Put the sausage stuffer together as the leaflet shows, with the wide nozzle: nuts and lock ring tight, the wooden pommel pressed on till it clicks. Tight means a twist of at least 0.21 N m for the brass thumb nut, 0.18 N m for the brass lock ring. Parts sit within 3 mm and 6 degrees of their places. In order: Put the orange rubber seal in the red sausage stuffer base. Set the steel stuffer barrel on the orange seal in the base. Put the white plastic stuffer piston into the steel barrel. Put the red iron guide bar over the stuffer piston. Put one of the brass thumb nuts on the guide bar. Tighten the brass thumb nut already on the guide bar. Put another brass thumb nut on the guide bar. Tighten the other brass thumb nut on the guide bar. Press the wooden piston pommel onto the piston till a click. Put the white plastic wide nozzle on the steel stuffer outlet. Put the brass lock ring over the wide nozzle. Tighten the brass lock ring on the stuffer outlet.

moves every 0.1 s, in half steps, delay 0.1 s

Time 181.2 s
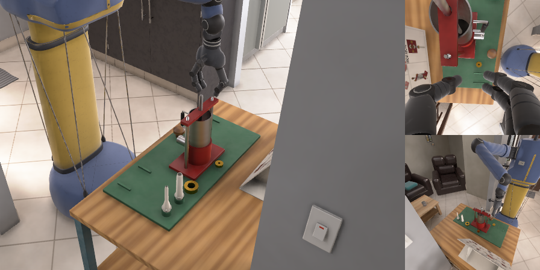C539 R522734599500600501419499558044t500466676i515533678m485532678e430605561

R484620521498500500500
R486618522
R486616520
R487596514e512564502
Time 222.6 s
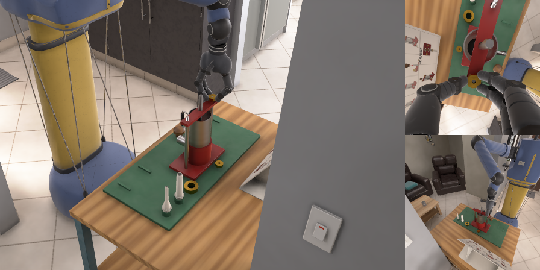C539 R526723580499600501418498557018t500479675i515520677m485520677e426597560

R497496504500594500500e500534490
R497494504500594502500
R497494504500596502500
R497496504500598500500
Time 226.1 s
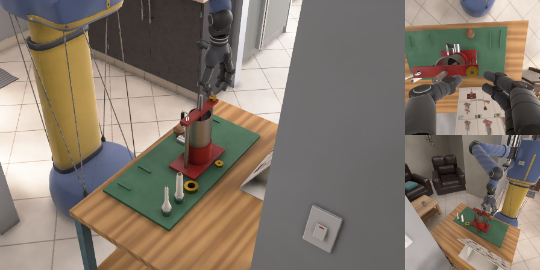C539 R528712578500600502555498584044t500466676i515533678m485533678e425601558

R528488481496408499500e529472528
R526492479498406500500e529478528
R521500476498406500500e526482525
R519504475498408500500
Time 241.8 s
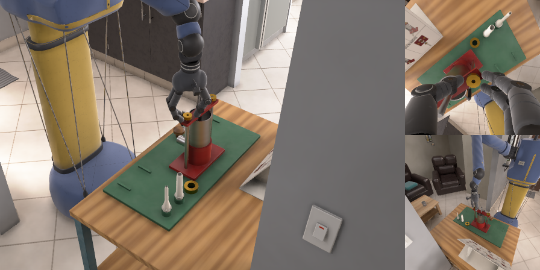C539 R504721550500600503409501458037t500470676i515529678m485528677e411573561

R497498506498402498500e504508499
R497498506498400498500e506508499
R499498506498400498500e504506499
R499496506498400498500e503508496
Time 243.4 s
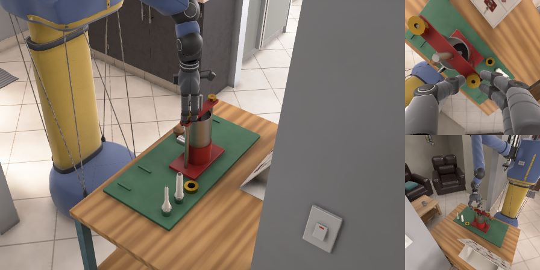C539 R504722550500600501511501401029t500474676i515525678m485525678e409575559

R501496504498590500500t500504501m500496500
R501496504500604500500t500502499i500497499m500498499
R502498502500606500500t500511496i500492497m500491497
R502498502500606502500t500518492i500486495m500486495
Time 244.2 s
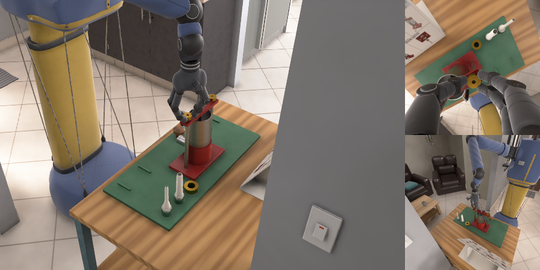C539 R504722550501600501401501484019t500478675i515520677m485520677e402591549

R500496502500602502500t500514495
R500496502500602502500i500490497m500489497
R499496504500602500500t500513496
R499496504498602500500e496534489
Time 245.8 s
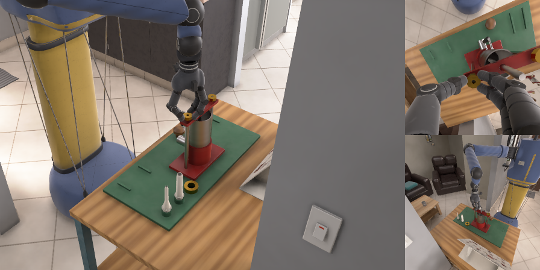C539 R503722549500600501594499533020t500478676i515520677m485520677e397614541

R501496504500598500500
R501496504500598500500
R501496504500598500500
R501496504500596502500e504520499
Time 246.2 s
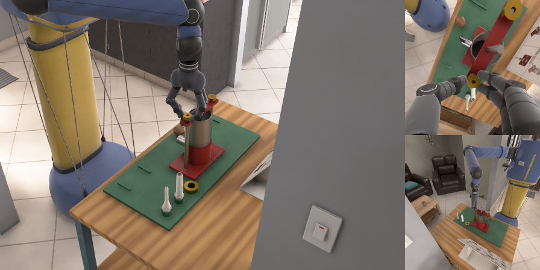C539 R503722550501600501593500462020t500478676i515520677m485520677e396618541

R501496504500596502500
R501496504498590500500
R501496504498558500500e504510501
hold
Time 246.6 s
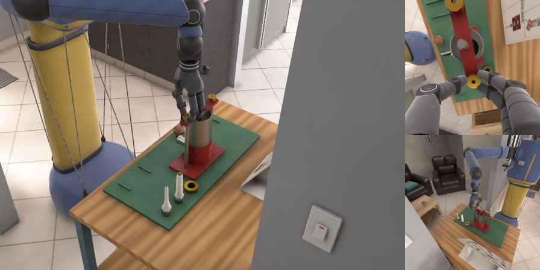C539 R503722550500600501555500417020t500478676i515520677m485520677e397621540

Rt500510497i500494499m500493498
R499496504500500500500t500508497i500495499m500494498
hold
Rt500506498i500496499m500496499
R499496504500498500500t500502500i500499500m500498500e500498500
R499494504500494500500t500499500i500501500m500501500e504486503
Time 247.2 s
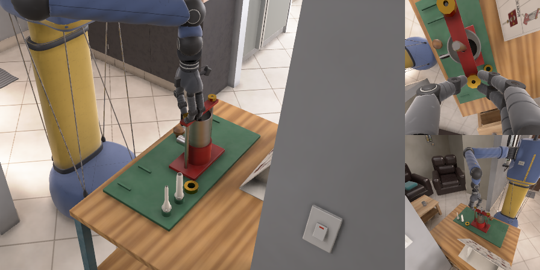C539 R503722550500600501555501416021t500477676i515520678m485521678e397620541

R500496502500482500500t500498500i500502500m500502500e507474505
R499496504500466500500t500497500i500503500m500503500e506490503
R499494504500438500500t500496500i500504500m500504500
R498498502500414500500t500495500i500507500m500506500
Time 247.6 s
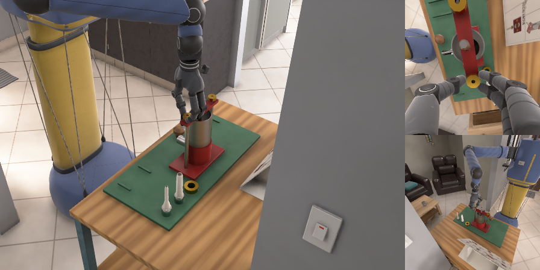C539 R503721550500600501575501434028t500474677i515523678m485524678e397617541

R498498500500402498500m500506500
R498498502500400498500m500503500e502486502
R500496502500400500500t500499500
R500494502498400500500
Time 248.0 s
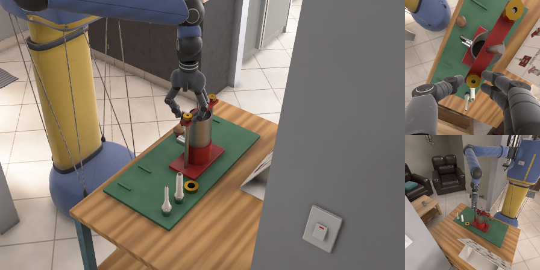C539 R503722550500600501600500500037t500470677i515529678m485529678e397613542

R500496502500400500500e505482505
R500498500500402500500
R502496500500402500500e511478508
R500498502500400500500
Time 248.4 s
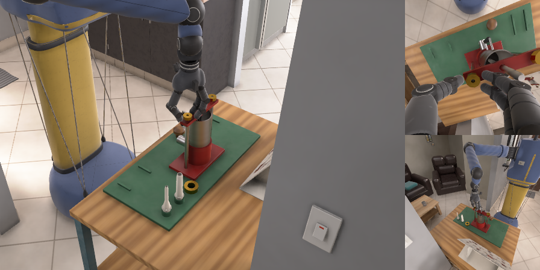C539 R503722549500600501580499559037t500470677i515529678m485529678e398610542

R500496502500400498500
R502496502500402498500e509480508
R502496502500400500500
R501494504498402500500
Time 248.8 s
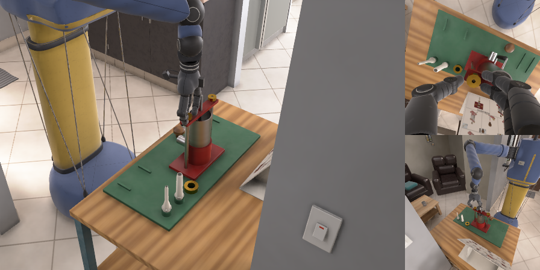C539 R504722549500600501520499598037t500470677i515529678m485529678e399604544

R501496504498400500500e510476510
R501496504500400498500
R501496504500402500500e512474512
R499498506500398500500
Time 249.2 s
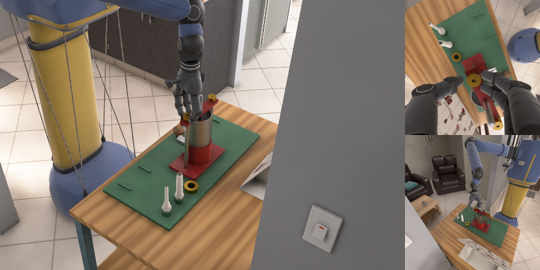C539 R504722549500600501441499581037t500470677i515529678m485529678e401597547

R501496506500398500500
R499498504500396500500e513474515
R501496504500396498500
R501496506500396498500
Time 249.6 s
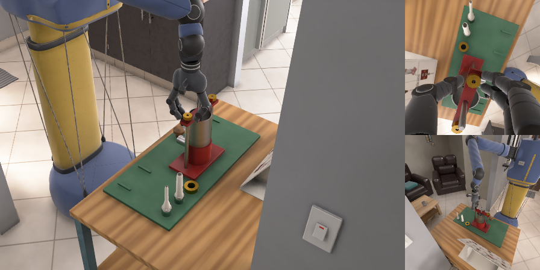C539 R504722549500600501402500518037t500470677i515529678m485529678e403590550

R499496506500398498500e515470517
R497496506500396500500
R499494506500396500500
R499496506500396498500
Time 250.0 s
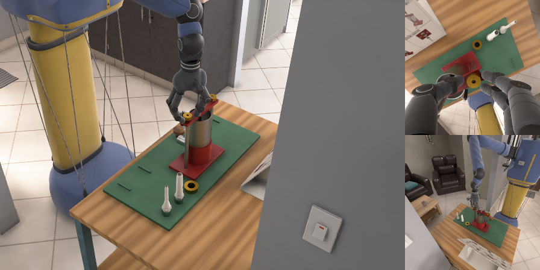C539 R504722550500600501417500445037t500470677i515529678m485529678e406583554

R497496504500396498500
R495498503500398498500e520470524
R497498506500398500500t500499500
R497496504498402500500
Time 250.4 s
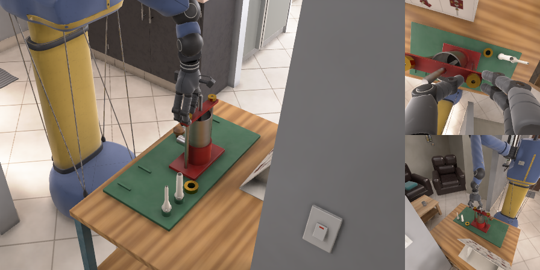C539 R504722550500600501478501402037t500470676i515529678m485529678e409575559

R499494504498418498500e510490510
R497496504500452500500
R498498502500484500500
hold
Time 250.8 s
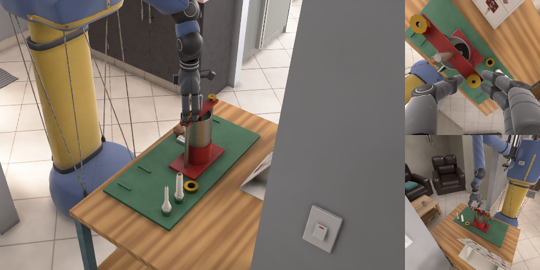C539 R504722550500600501517501401037t500469676i515529678m485529678e410572561

hold
R499496506500504500500t500505500i500495500m500495500e500518490
R499496506500506500500e495524485
R499498504500514500500t500505500i500495500m500495500e497526485
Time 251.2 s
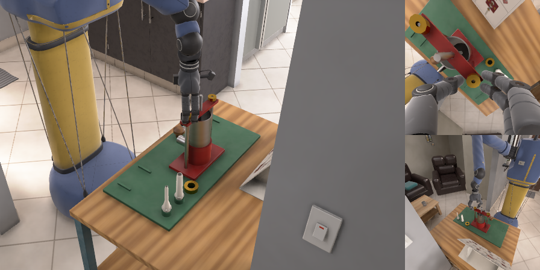C539 R504722550501600501515501401031t500473676i515526678m485526678e409574559

R500498502500528500500t500505500i500495500m500495500
R501496504500560500500t500502500i500498500m500498500
R501496504500588500500t500510497i500492498m500492498
R502498502500602500500t500517493i500487495m500487495
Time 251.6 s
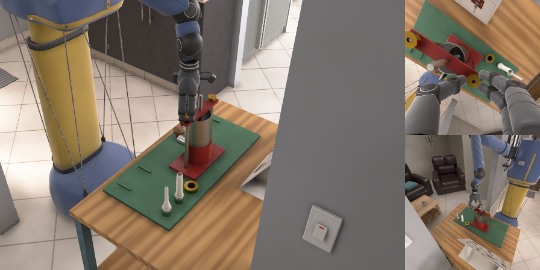C539 R504722550501600501474501403022t500477676i515522678m485522678e406579556

R502498502500604502500t500517493i500487495m500486495
R502498502500604502500t500515494i500488496e497538483
R500496502500604500500t500514495i500489497m500488497
R500496502500606500500m500489497
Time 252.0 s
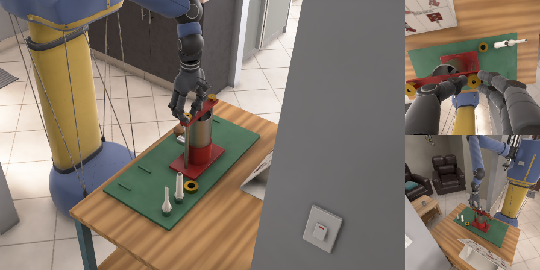C539 R504722550501600501414501448019t500479676i515520677m485520677e404587551

R500498502500604500500i500490497
R500498502500604502500t500512496i500491497m500490497e500536488
R500498502500604502500t500511496i500492497m500491497
R499498504500604500500t500510496m500492497
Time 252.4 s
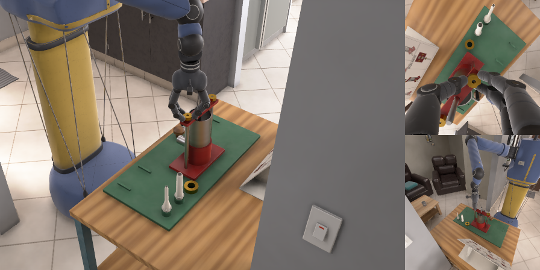C539 R504722549500600501403500522019t500479676i515520678m485521678e402594548

R499498504500604500500t500509497i500493498e496534489
R500498502500602500500m500493498
R499498504500600502500i500494498
R499498504500598502500
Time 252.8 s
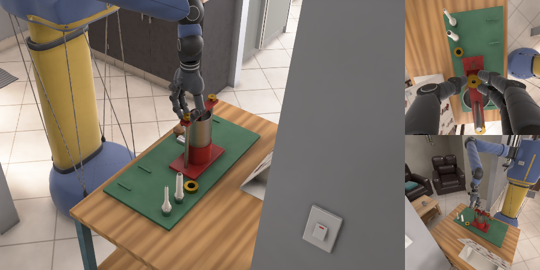C539 R504722549500600501445500583020t500478676i515520678m485521678e400600545

R499498504500598500500t500509497
R499498504500600500500e496530491
R499498504500600500500
R499498506500600500500
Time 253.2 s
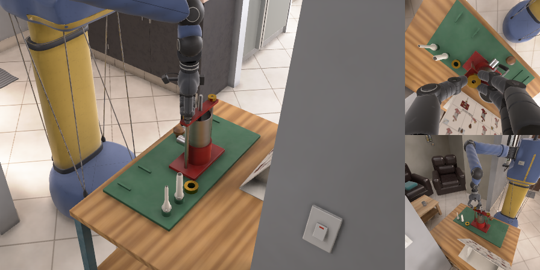C539 R503722549500600501514499599020t500478676i515520678m485521678e399606543

R499498506500600500500e503526496
R499498504500598502500
R501498506500598502500t500508497m500494498
R501498506500602500500
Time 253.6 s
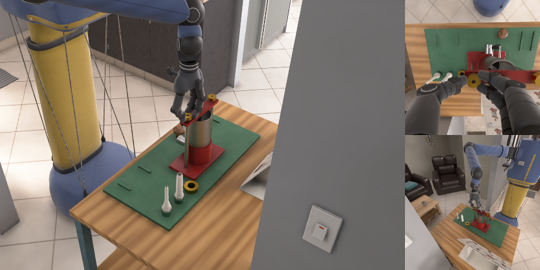C539 R503722549500600501577500564020t500478676i515520677m485520678e398611542

R499498506500600500500e499524496
R499498504500600500500t500510497m500494498
R501498506500600500500m500493498
R501498506500600500500e502522498
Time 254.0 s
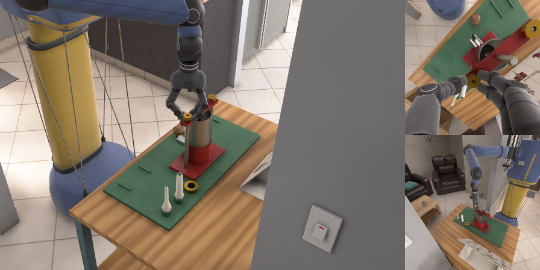C539 R503722550500600501600500496020t500478676i515520677m485520678e397616541

R501498506500602500500i500494498
R501498506500602500500
R501498504500600500500
R501498504500584500500e502520498
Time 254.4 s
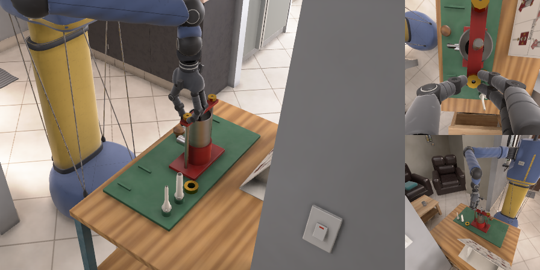C539 R503722550501600501570501429020t500478676i515520677m485520678e396620541

R501498504500546500500
hold
Rt500508497i500495499m500494498
hold
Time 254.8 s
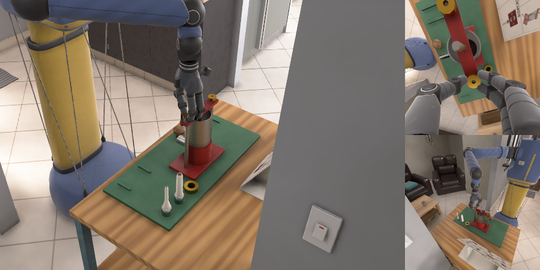C539 R503722550501600501554501416020t500478676i515520678m485521678e396621540

Rt500505498i500497499m500496499
R499496504500498500500t500501500i500499500m500499500e506490503
R499496504500490500500t500499500i500501500m500501500e509476506
R499496504498478500500t500498500i500502500m500503500e507478505
R499496504498458500500t500497500i500504500m500504500
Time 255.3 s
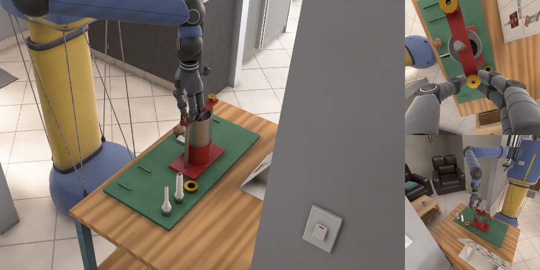C539 R503722550500600501561500421024t500476676i515521678m485522678e397617541

R498496502500430500500t500494500i500506500m500507500
R498496502500410500500i500506500m500507500
R498496502500402500500m500504500
R498498502500402500500
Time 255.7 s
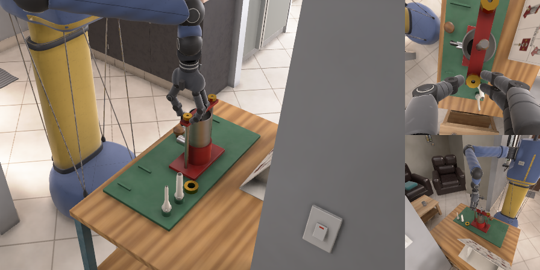C539 R503722550500600501595500470036t500470676i515528678m485529678e397614541

R500496502500402500500t500499500i500501500
R500496502500400500500i500501500e509482506
R500498500500400500500
R500496500500402500500e509476508
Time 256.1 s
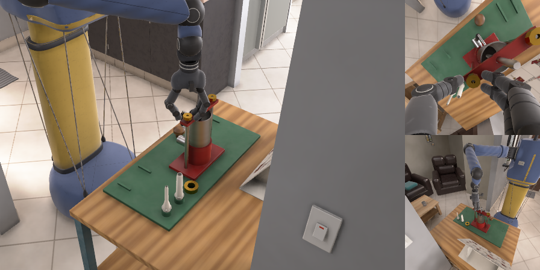C539 R503722549500600501591500541037t500470676i515529678m485529678e398610542

R500498502500400500500
R500496502500400500500
R502496502500402498500e507484505
R502496502500402498500
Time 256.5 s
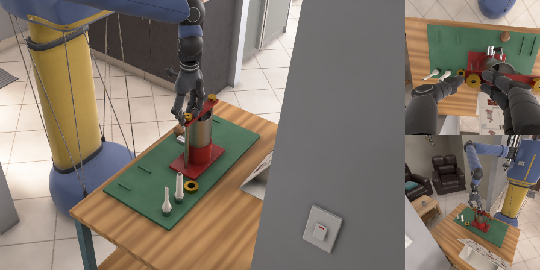C539 R503722549500600501541499591037t500470676i515529678m485529678e399605544

R502496502498400500500e512476510
R501496504498402500500
R503496507500400500500
R501496504500398500500e512476510
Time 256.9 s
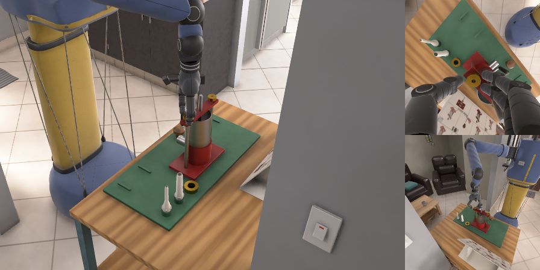C539 R504722549500600501469499595037t500469676i515529678m485529678e400600546

R499498504500396500500
R499496504500398498500e512472512
R501496506500396498500
R501496506500396498500
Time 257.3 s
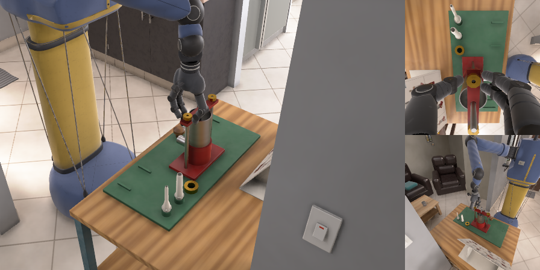C539 R504722549500600501412500547037t500469676i515529678m485529678e402593548

R501496506500396500500
R499498504498396500500e517470519
R499496504498396498500
R497496506500396498500
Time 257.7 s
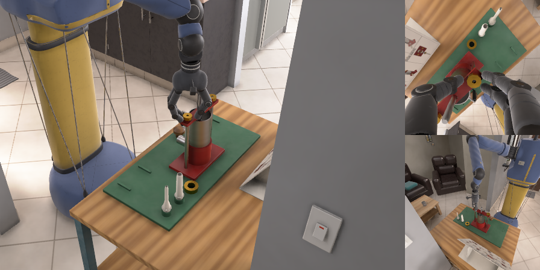C539 R504722550500600500402501482037t500469676i515529678m485529678e404588551

R497494506500396500500
R497496506500396500500e524468525
R499496504500396500500
R499496504500396500500
